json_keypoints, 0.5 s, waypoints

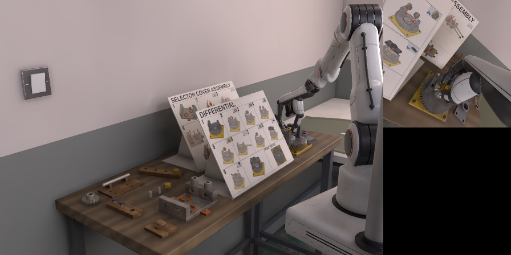R 604 -329 949, 1 -1 -100, 97 23 1, 16, tips 21 47 177, 34 84 178, 9 86 178, -14 61 79, -31 60 72. Base. Camera -458 970 1457, 77 -57 -29, -60 -80 -2
{"arm": {"points": [602.8, -327.7, 1069.3, 586.3, -332.7, 949.2, 621.5, -324.5, 949.5], "thumb": [21.3, 47.4, 176.6], "index": [34.3, 83.8, 177.9], "middle": [8.9, 85.9, 177.7], "ring": [-14.3, 61.0, 79.4], "little": [-31.5, 59.9, 72.3]}, "base": [0.0, 0.0, 0.000]}

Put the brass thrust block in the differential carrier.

{"arm": {"points": [601.5, -328.2, 1058.3, 592.9, -330.6, 938.1, 613.7, -325.6, 938.5], "thumb": [22.7, 61.3, 172.7], "index": [32.7, 75.6, 175.2], "middle": [8.9, 80.3, 176.1], "ring": [-14.8, 60.8, 79.8], "little": [-30.5, 58.9, 73.0]}, "base": [-0.2, 0.0, 0.000]}
